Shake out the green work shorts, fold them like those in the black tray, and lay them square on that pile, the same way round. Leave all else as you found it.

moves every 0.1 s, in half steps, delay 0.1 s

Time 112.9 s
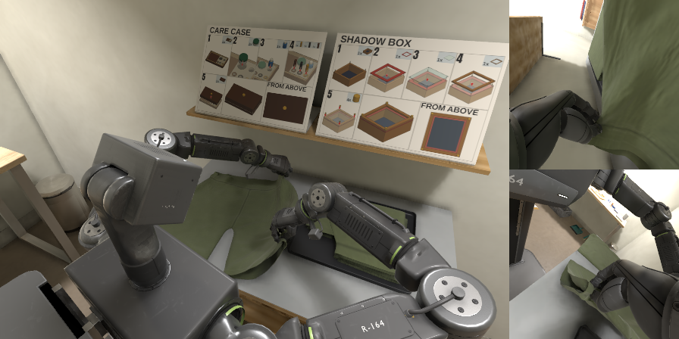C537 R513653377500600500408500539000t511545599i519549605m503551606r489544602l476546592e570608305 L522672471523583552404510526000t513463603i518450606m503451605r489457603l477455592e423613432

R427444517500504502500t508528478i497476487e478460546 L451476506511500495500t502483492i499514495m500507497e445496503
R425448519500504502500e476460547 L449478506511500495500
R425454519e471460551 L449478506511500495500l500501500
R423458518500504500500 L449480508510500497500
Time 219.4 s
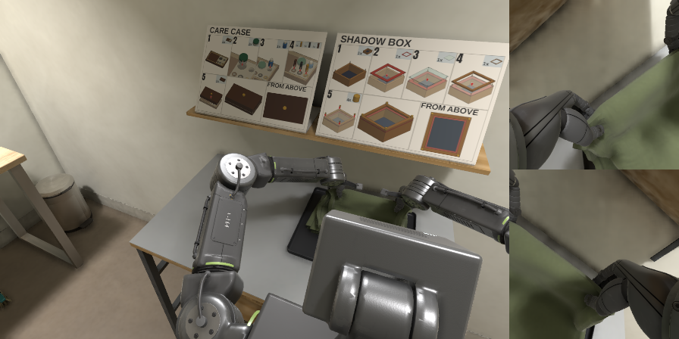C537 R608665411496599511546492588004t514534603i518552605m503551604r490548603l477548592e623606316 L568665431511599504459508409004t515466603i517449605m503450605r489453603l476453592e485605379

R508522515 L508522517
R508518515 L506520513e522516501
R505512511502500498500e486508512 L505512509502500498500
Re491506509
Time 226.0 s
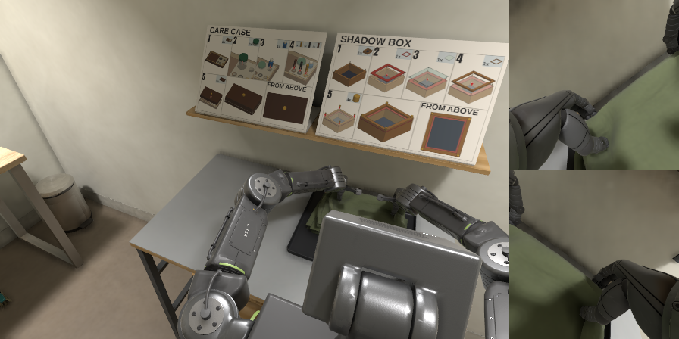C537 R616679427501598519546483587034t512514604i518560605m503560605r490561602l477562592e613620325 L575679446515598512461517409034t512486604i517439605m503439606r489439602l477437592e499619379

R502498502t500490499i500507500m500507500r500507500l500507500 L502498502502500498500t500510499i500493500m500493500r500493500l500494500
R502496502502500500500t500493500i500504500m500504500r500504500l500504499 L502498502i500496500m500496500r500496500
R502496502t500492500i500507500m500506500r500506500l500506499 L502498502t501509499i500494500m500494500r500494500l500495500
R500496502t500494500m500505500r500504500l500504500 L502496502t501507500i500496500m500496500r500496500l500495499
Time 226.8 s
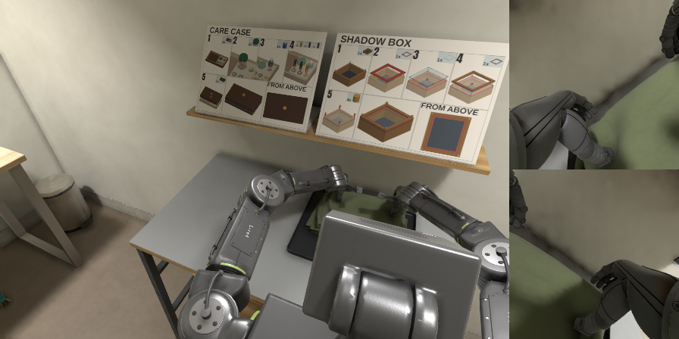C537 R616678429500598520546482587061t513500604i518573605m503573605r489574602l477574592e612621326 L576679448515598513461518410061t513500604i518427606m503427606r489427602l477426592e500620378

R502494502t500497500i500504500m500504500r500504500l500504499 L502494502i500496500m500496500r500496500
R502494502 L502494502
Rt500502500l500501500 Lt500501500
Rt500504501 Lt500499500
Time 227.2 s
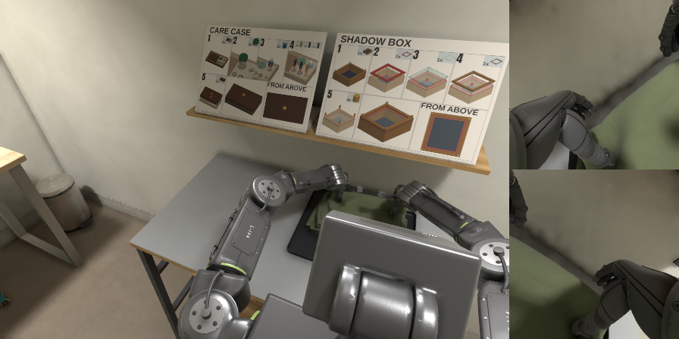C537 R617678430501598521546481587068t513496604i518577605m503577605r489578602l477578590e611622326 L576678449515598513461518410069t513504604i518423606m503423606r489423602l477423591e501621378

hold
Rt500503500 Lt500498501
Lt500497501
hold
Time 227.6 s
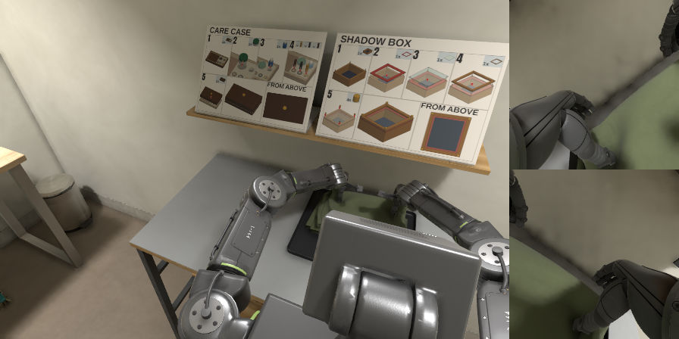C537 R617678430501598521546481587064t513501605i518577605m503577605r489578602l477578591e611622326 L577678449515598514461519410068t513502604i518422606m503422606r489422602l477423591e501621378

R499490496502502498500 L499490496504500499500t500497500
R497474494506502497500 L497474494508500497500
R497460492511502495500 L495460491511500495500t500498500e486468502
R496452487513500494500 L493454489511498493500
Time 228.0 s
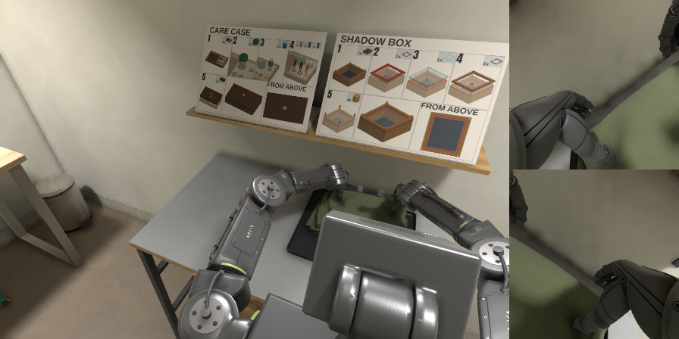C537 R617676430502597523547479586063t513501604i518577605m503577605r489578602l477578591e612619325 L577676449516597516462521410064t513499605i518422606m503422606r489422602l477423591e500618378

R495452477511500493500 L488452480511498493500
R490452465511500495500 L482452469511498495500
R486454450508502497500 L471454458508500497500
R484460439506502497500e542454459 L462458449506500499500
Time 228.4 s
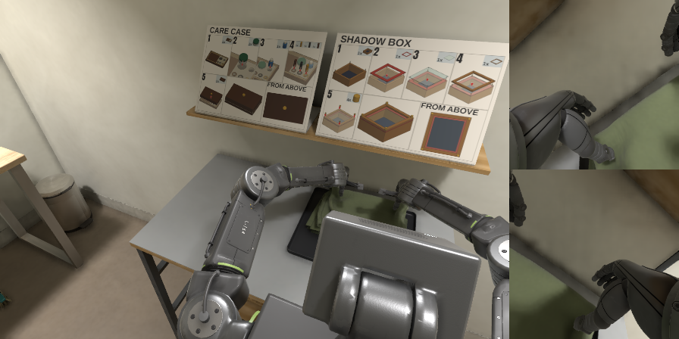C537 R616668427506596529546472584063t513501604i518577605m503577605r489578602l477578591e618613320 L575668446519596522463528411064t513498605i518422606m503422606r489422602l477423591e493610379

R481464431502500498500e540454457 L457464442
R482470423e540460455 L454470436500500500500
R480474417496500501500e541464449 L450474431496500501500
R479476411496500503500e539466447 L447476427
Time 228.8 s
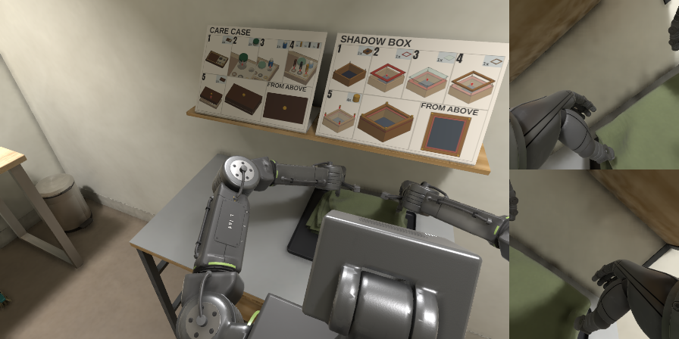C537 R613662416507595531546469583063t513501604i518577605m503577605r489578602l477578591e626605312 L568662437520595525464531412064t513498605i518422606m503422606r489422602l477423591e481604379

R478476406494500503500e537466444 L443476422494502503500
R478478402494498503500e535470444 L439478422494502503500
R480480403494498503500e533474444 L439480422494502503500
R482482407492498503500 L441482426492500503500
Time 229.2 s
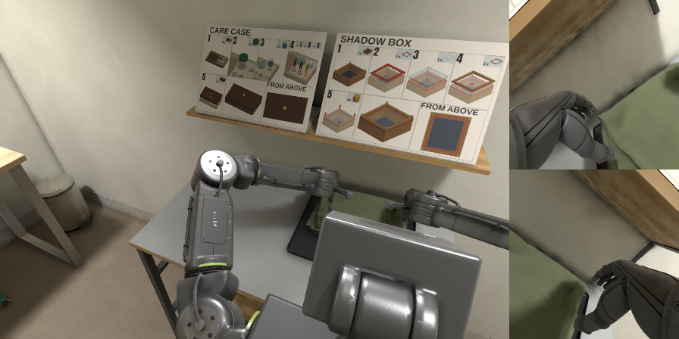C537 R609658401505596529546472584063t513501604i518577605m503577605r489578602l477578591e632600302 L559658425519596522463528411064t513498605i518422606m503422606r489422602l477423591e469599377

R485482411489500505500 L444482430491500505500e444476481
R488482418489500505500 L446482437489500505500e448476479
R490482422489500505500 L449482443489502507500
R491484428489498505500 L450484447489502507500
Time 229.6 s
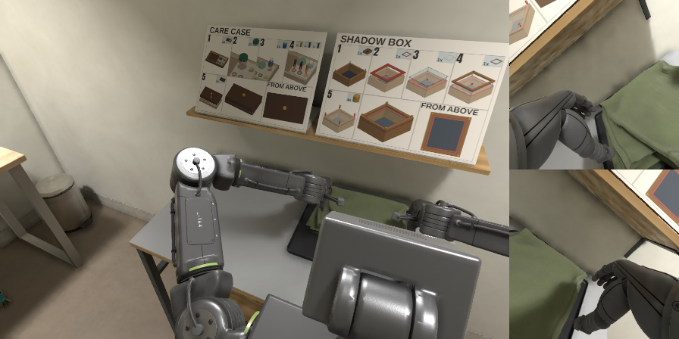C537 R607655386503597525547476585063t513501604i518577605m503577605r489578602l477578591e636596293 L549655414518597518462524410064t513498605i518422606m503422606r489422602l477423591e459595374

R492486434489498505500 L456486452489502505500
R495488441489498505500 L459488457489500505500
R495490445490500503500e510488465 L463488461491500505500
R496490449492500503500e508488467 L464490463491500505500
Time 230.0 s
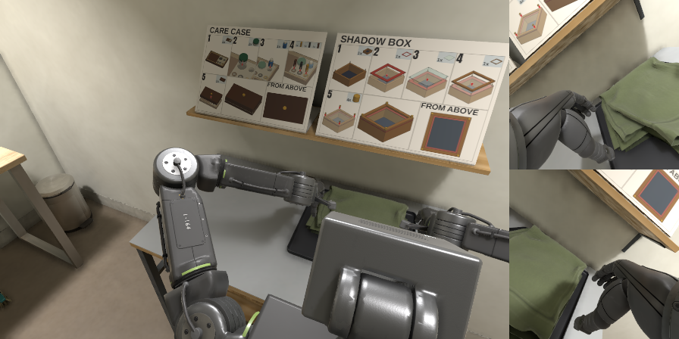C537 R606653376500598520546482587063t513501604i518577605m503577605r489578602l477578591e639595286 L542653406515598512461518409064t513498605i518422606m503422606r489422602l477423591e452594371

R497492459494500503500 L472490470
R499494474 L482494482
hold
hold
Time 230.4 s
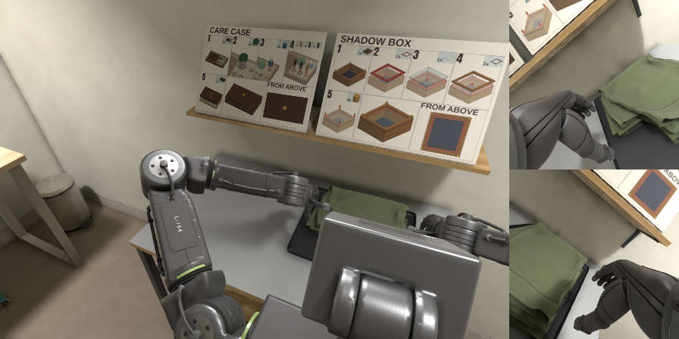C537 R605652369499599517547486587063t513501604i518577605m503577605r489578602l477578591e640594282 L538652402514599510461514409064t513498605i518422606m503422606r489422602l477423591e448594369

hold
hold
R494494487498500500500i500501500 L485494490498500502500t500501500l499498499
R489490476496500501500t500499500i500502500m500501500r500501500l500502499 L470490482496500501500t500502500i500499500m500499500r500499500l499497499
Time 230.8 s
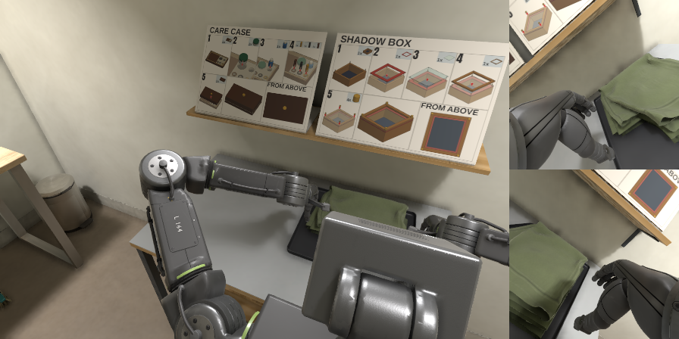C537 R605652369499599516547486587063t513501604i518577605m503577605r489578602l477578591e640594282 L538652402513599509461514409064t513498605i518422606m503422606r489422602l477423591e448594369

R484484464494500501500 L451484474494500503500
R480480455492500503500t500498500m500502500r500502500l500503499 L440480466491498505500t500502500i500498500m500498500r500498500l500496499
R476478449490500503500 L430478461489498505500
R475476446487500504500t500498500i500501500m500502500r500502500 L427476458489498507500t500501500i500498500r500498500
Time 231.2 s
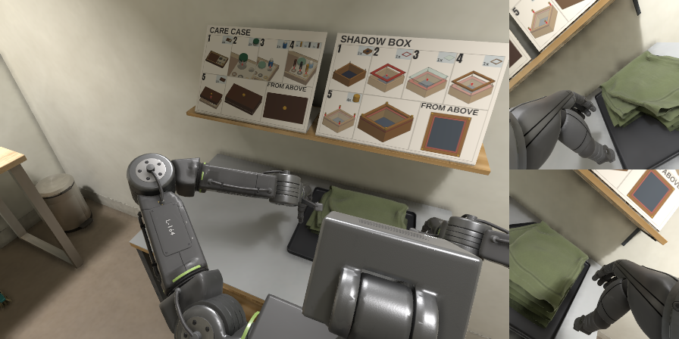C537 R603650364498599513547490588066t513500604i518579605m503579605r489579602l477579590e640592279 L530650398512599506461510408068t513501605i518421606m503421606r489421602l477420590e439595365

R477478447487500504500e499482476 L427478458489498507500
R478478449489500505500t500498500i500502500l500501499e497482475 L430478461489498507500t500501500m501499500l499498499
R482482453490500503500 L440482466491498507500r500499500
R485484462492500503500 L449484471491498505500
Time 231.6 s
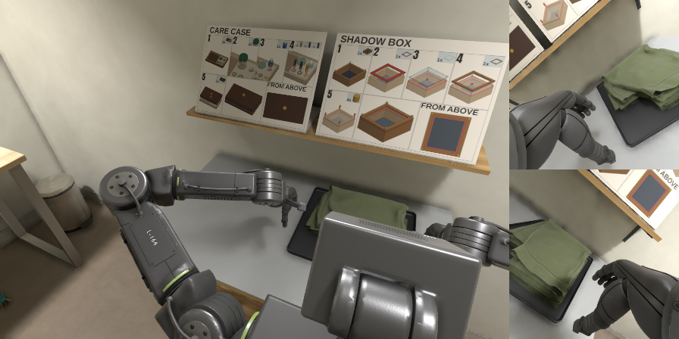C537 R599646355495600507547496588070t513498604i518580605m503580605r489581602l477580590e640590274 L518646391509600500462503407070t513502605i518419606m503420606r489420603l477421590e428599358

R489490474 L468490480
Rl499503499
L495498495l500497499
hold
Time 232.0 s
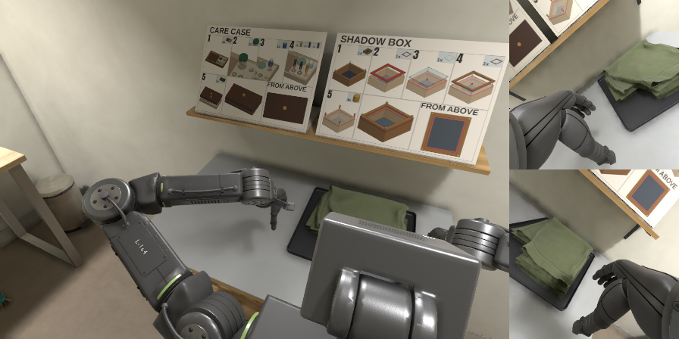C537 R597645351494600504547499588071t513497604i518581605m503580605r489581602l477580590e640589273 L512645388507600497463500407071t513502605i518419606m504420606r489419603l477421590e425601356

hold
L500498498
hold
hold
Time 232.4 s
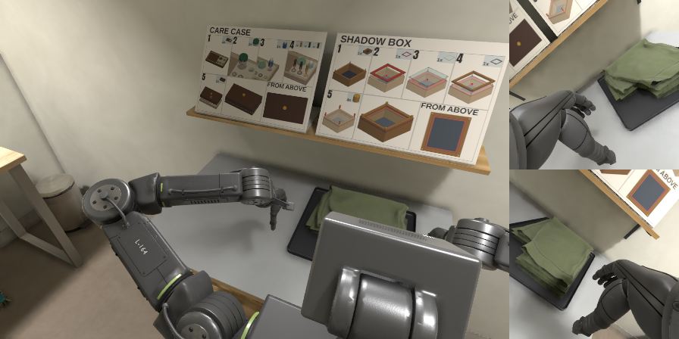C537 R597645351494600504547500588071t513497604i518581605m503580605r489581602l477582589e640589273 L512645388507600497463500407071t513502605i518419606m504420606r489419603l477419589e425601356

hold
hold
hold
hold
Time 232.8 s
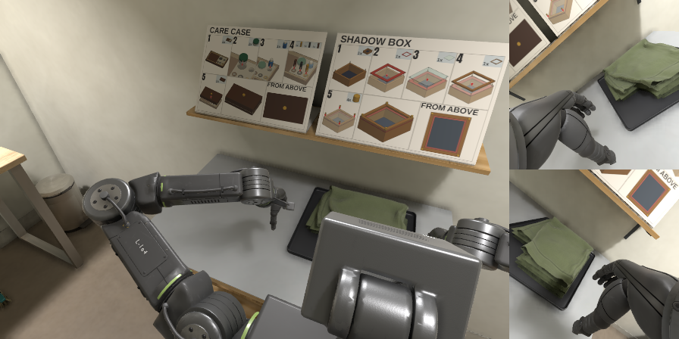C537 R597645351494600504547500588071t513497604i518581605m503580605r489581602l477582589e640589273 L512645388507600497463500407071t513502605i518419606m504420606r489419603l477419589e425601356

hold
hold
hold
hold
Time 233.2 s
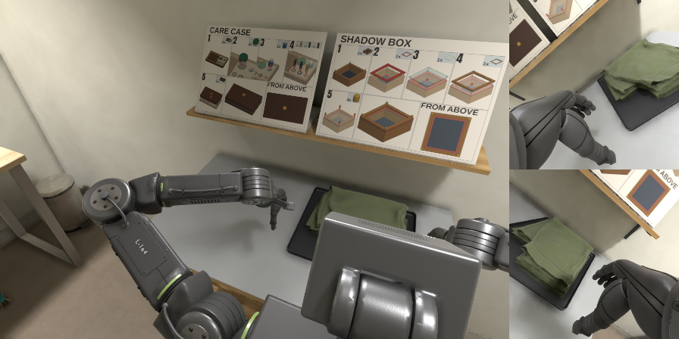C537 R597645351494600504547500588071t513497604i518581605m503580605r489581602l477582589e640589273 L512645388507600497463500407071t513502605i518419606m504420606r489419603l477419589e425601356

done
